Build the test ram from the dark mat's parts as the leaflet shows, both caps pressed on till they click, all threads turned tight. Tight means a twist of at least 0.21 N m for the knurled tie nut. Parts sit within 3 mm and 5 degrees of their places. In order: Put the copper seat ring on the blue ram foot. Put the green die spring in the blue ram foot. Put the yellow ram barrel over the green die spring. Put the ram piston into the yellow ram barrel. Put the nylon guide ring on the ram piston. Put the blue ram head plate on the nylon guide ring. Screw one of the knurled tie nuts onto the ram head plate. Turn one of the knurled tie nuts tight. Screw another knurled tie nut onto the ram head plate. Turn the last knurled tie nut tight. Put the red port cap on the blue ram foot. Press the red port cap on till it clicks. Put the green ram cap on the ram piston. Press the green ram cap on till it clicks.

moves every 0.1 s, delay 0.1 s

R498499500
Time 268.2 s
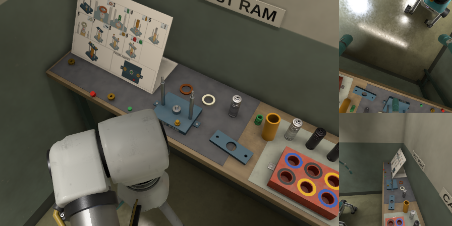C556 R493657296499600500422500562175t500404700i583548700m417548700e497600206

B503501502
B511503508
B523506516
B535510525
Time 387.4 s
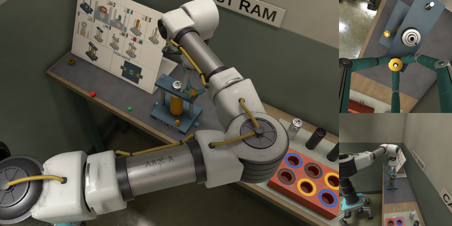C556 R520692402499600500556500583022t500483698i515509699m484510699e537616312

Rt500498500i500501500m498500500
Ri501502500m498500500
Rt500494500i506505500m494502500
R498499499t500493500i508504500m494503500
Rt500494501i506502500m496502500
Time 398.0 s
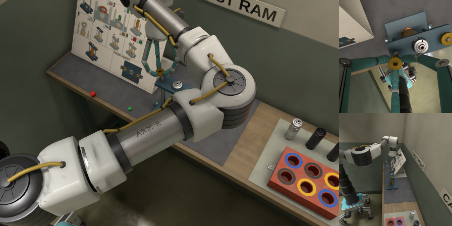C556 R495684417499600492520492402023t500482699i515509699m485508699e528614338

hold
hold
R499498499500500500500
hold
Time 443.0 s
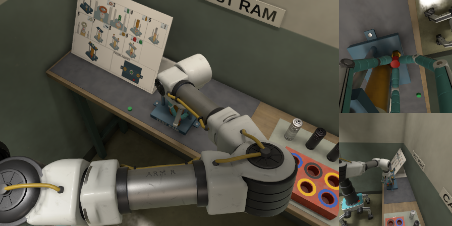C556 R509719396488598517403492478016t500485699i512507699m488507699e539617299

R498499500
R498501500
R497503499
R498505499
R498506499
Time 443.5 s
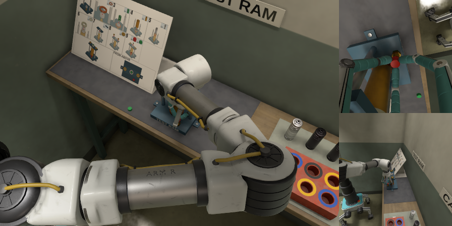C556 R509720396488598517403492478016t500485699i512507699m488507699e539617300

R498507499
R498507499
R499507499
R499506499
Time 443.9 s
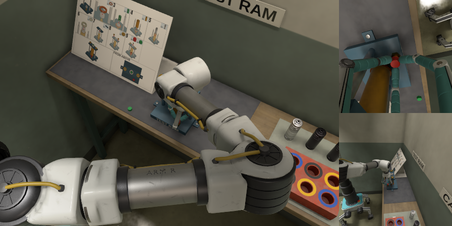C556 R509722396488598517403492478016t500485699i512507699m488507699e539618301

R499506499
R498506499
hold
R499498499t500506498i492495497m507495498
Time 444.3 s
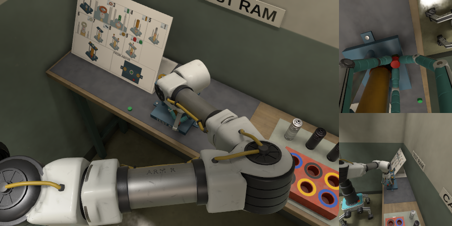C556 R509724396488598517403492478015t500486699i512507699m488507699e539619301

hold
hold
hold
hold
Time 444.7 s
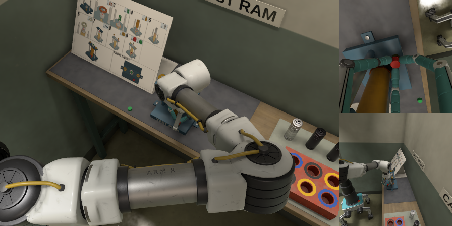C556 R509724396488598517403492478015t500486699i512507699m487507699e539619301

hold
Rt500504499i495497498m505497498
Rt500501500i499499500m501499500
Rt500499500i501500500m499500500
Rt500498500i501501500m499501500
Rt500498500i502501500m498501500
Rt500497500i502501500m498501500
Rt500498500i502501500m498501500
Rt500498500i502501500m498501500
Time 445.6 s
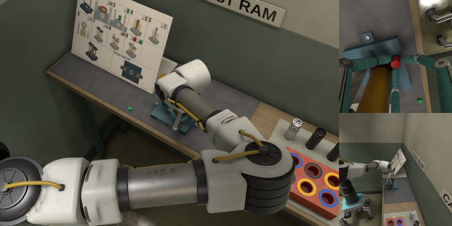C556 R509724396488598517403492478023t500482699i515509699m484509700e539619301

R498497499
R498490499500499500500i502501501
R498485499500498500500t500499500
R499486499i501500500
Rt500503500i497498500m504498500
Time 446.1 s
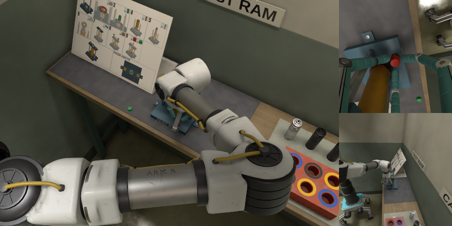C556 R509722396488598517403492477026t500481699i517510700m483510700e539618300

R499496500500501500500t500504500i495497500m505497500
R499499500500502500500t500504500m505497500
Rt500504500i495497500m505497500
R498502499t500504501i495497500m505497500
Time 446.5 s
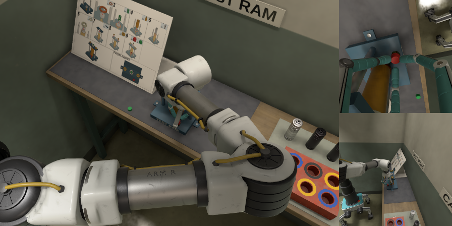C556 R509720396488598517403492477017t500484699i513507700m488507700e539618300

R498505499t500504501i495497500m505497500
R498507499t500505500i495497500m505497500
R499508499t500506500i499499500m505497500
R499511500t500507500m504498500
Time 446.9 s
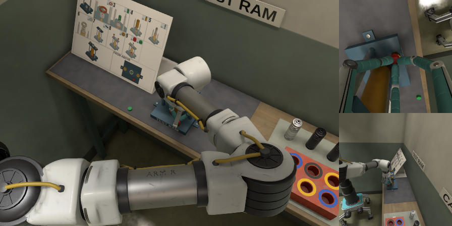C556 R509721396488598517403492478006t500489700i508505700m493504700e539618300

R499513500
R498515500t500503499i499497500m502498499
Rt500507497i492493497m509494496
R497514499t500512495i485489494m515490493
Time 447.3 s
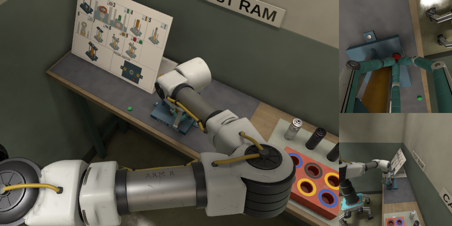C556 R510721396489598518403493478003t500493700i508508699m496503700e539619300

R498509499t500515494i482487492m518489491
R497504499i482487493
R497499499m514491493
R497496499e501504495
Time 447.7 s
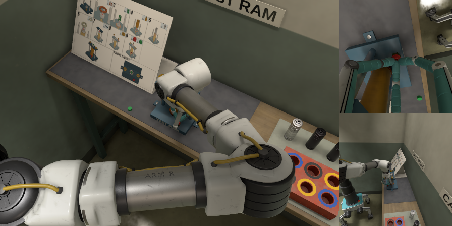C556 R510722396488598517403492478001t500492699i508507698m502501697e539619300

R497495499
hold
R497496500
Rt500499500i501498500m496501502
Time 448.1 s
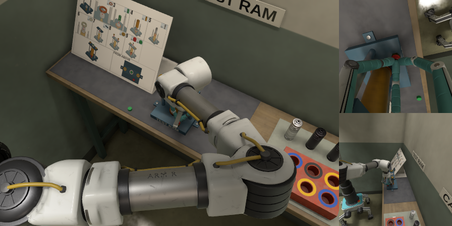C556 R510721395488598516403492478000t500492699i507507699m502500697e539620299

Rt500503499i496495498m501499500
Rt500508497i491492496m507496497
Rt500505498i493495497m505497497
R499498499500499500500t500497499i501500499m495503499
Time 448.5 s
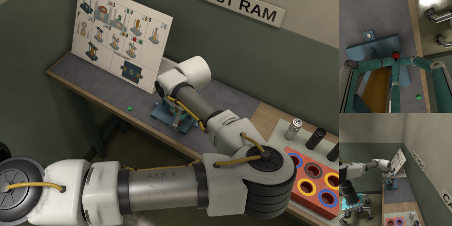C556 R509721396488598517403492478000t500492699i507505699m499501699e539619299

R499498499500498500500t500489500i509505500m486508500
Rt500488501i510506501m484509502
R499501499i509505501m488507502
R498504500m495503501
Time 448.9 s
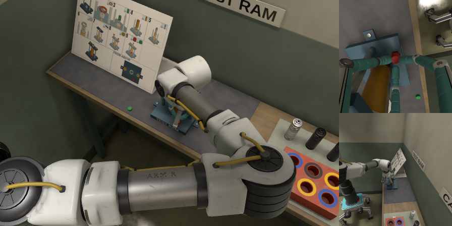C556 R509720396488598517403492476019t500483699i514508699m487508699e539619299

R498506500
R498506500t500501500i499499500m502499500
R498505500500501500500t500505500i496497500m505497500
R498503499500502500500
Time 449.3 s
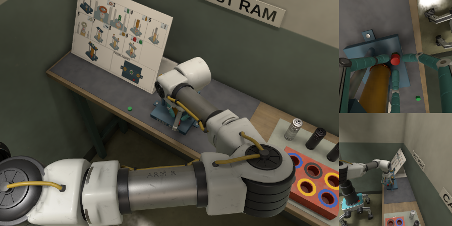C556 R509722396488598516403492476028t500480700i518510700m483510700e539620300

Rt500505500i496498500m504497500
Rt500503499i496498499m504497498
Rt500507497i491495496m509495496
Rt500511496i487493495m513493495
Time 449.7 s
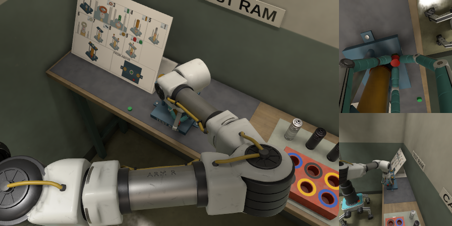C556 R509723396488598517403492478015t500485699i512507699m489506699e539620300

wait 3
R498498500i489493496m510494496
R498496499
R498495499
R499495499
R498496500t500509497i490494496m505497499
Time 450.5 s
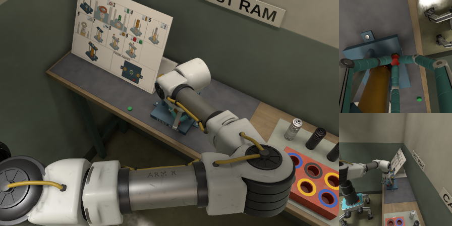C556 R509723396488598517403492478011t500486699i511506699m492504697e539620300

Rt500509497i490493496m507496498
R499499500t500504499i493496498
Rt500505499i492496498m504498499
hold
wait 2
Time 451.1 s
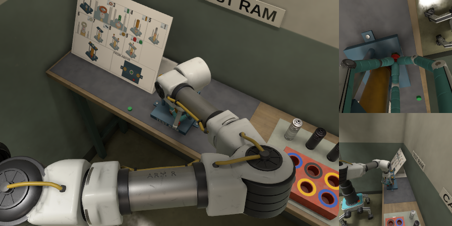C556 R509722396488598516403492478002t500490698i509505698m498501696e539620300

R498500500
Ri492495497
R498500500501501499500t500503499i494496497m500500499
R498500500501502499500t500497501i501500500m492504502
R498500500501503500500t500491501i507504501m486508503
R498499500500503500500t500489502i509505502m486508503
R498494497500501500500t500489502i510506502
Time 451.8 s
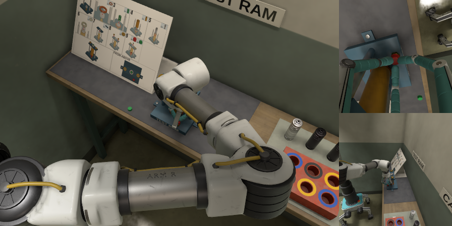C556 R509722396489598518402492480015t500485698i512507698m488506698e539620299

R498484493500498500500t500496501i504503501
R490478481500497500500i501501500
R480478467t500501500
R468483471499501499500
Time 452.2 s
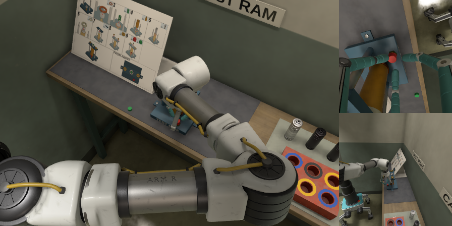C556 R508718393488598517403492479029t500479700i518511700m483510699e539620297

R460488489497504498500t500499500m499501500
R454495514495506497500t500499500e498490545
R451503533494508497500e495487570
R450508541493509496500e490487581
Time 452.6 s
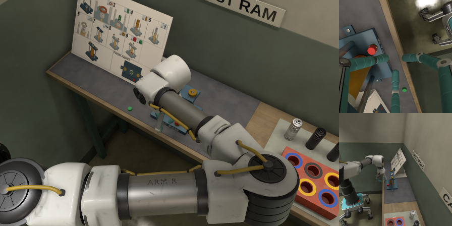C556 R495714390491599515402494483030t500478700i518511700m482510699e539620296

R449510543494509496500e482490585
R448511543494509496500
R448512543494509497500
R451512540494509497500
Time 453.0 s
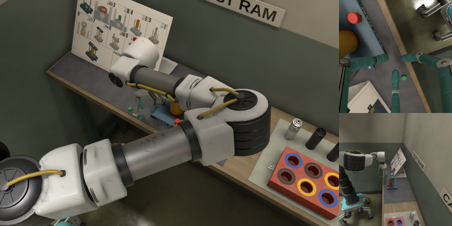C556 R479718403497600507400498494030t500478700i518511700m482511699e534615325

R456512536494508498500
R468513526496506498500
R480514517498504499500
R491512507e492504512
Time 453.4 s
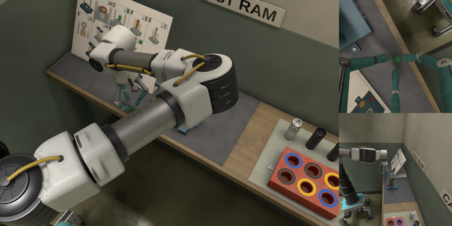C556 R466723414500600501400500503030t500478700i518511700m482511699e522617348

Re498502503
hold
R498499499
hold
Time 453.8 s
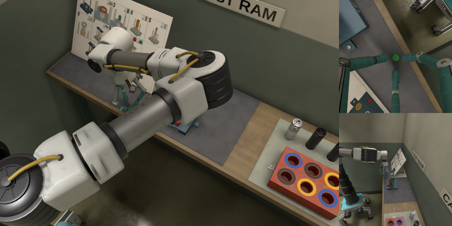C556 R465726416500600501400500504030t500478700i518511700m482511699e520618351

hold
R499506499
R499513498
R500517497
R499515497t500503500i497498500m502499500
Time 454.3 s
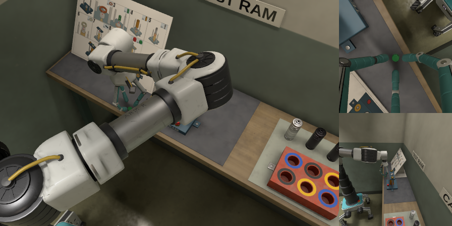C556 R465727415501600501400500504030t500478700i518511700m482511699e520619351

R499511498t500506500i496497500m504498500
R499507499i496497500
Rt500506500i496497500m504498500
Rt500505500i496498500m504498500
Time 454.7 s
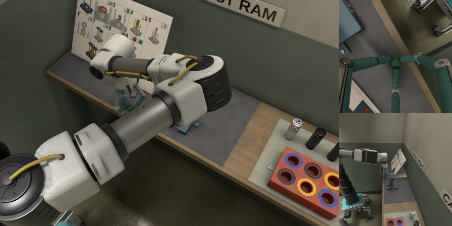C556 R465732415500600501400500504021t500484700i515508699m485509699e520621352

Ri496498500m503498500
Rt500503499i497499499m502498499
Rt500507497i492496497m507495497
Rt500508497i490494496m510494496
